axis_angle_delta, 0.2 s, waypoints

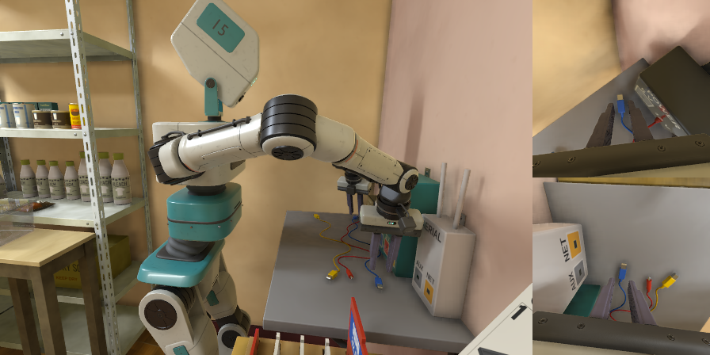R 553 -147 59, 3 28 -96, -99 12 0, 28. L 591 350 35, 19 32 -93, 87 -50 0, 28. Base. Camera 332 -804 416, -12 97 -20, 99 12 1

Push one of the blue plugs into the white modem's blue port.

right position: 0.0 0.0 0.0
left position: 0.0 0.1 -1.7; rotation: 0.13 -0.11 -0.98 0.7
base: 0.0 0.0 0.0
